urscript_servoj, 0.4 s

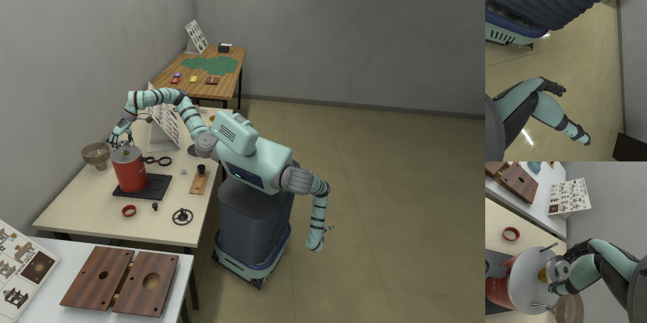R joints 97 142 -49 117 133 -85 39, 432 -478 976, -1 -17 -98, 100 -10 1, 51, tips 12 7 105, 18 71 105, 4 71 105. L joints -29 12 7 92 50 -129 -11, -131 396 438, -89 45 7, 31 49 81, 81, tips 13 10 103, 18 -89 104, 3 -90 105. Torso joints 40. Base. Camera 951 433 1633, -68 -40 -62, -54 84 5
servoj([1.6973, 2.4710, -0.8505, 2.0411, 2.3231, -1.4899, 0.6884]) # right
rq_move(94) # right
set_thumb([0.012, 0.007, 0.105]) # right
set_index([0.018, 0.071, 0.105]) # right
set_middle([0.004, 0.071, 0.105]) # right
servoj([-0.4995, 0.2080, 0.1198, 1.6089, 0.8699, -2.2439, -0.1952]) # left
rq_move(0) # left
set_thumb([0.013, 0.010, 0.103]) # left
set_index([0.018, -0.089, 0.104]) # left
set_middle([0.003, -0.090, 0.105]) # left
set_torso([0.040])
set_base([0.000, 0.000, 0.0000])

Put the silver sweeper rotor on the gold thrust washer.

servoj([1.7584, 2.4676, -0.9130, 2.0504, 2.3284, -1.4942, 0.6919]) # right
rq_move(142) # right
set_thumb([0.015, 0.035, 0.100]) # right
set_index([0.017, 0.051, 0.103]) # right
set_middle([0.004, 0.061, 0.103]) # right
servoj([-0.4989, 0.2083, 0.1192, 1.6070, 0.8693, -2.2429, -0.1955]) # left
